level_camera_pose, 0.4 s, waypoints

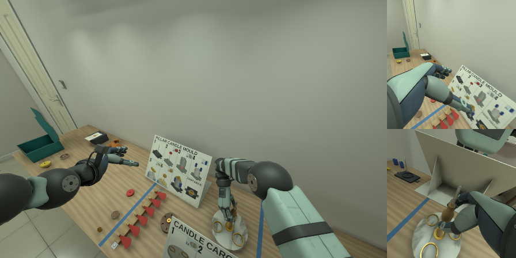R 171 592 288, 46 85 -25, -50 1 -87, 38, tips 13 14 104, 20 65 105, 6 65 105, -8 34 55. L -217 306 328, 60 55 58, 70 0 -72, 81, tips 13 10 103, 18 -89 104, 3 -89 105, -11 -90 102. Base. Camera 746, 0 51 86, 100 0 0
R543648322546585475450501413038t500500500i500500500m500500500r500500500 L446576332560555558570500428081t500500500i500500500m500500500r500500500 B500500500

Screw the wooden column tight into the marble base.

R543648323546585474450500413038r500500499
